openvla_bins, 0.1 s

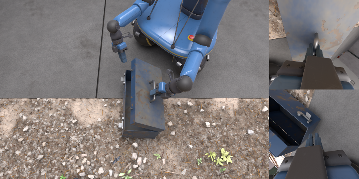R -68 -186 1336, 24 78 57, -61 -34 72, 9. L 103 23 1157, -58 22 78, -81 -29 -51, 12. Camera 1267, 1 -49 -87

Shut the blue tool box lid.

124 134 132 126 140 133 26 119 130 131 127 135 124 0
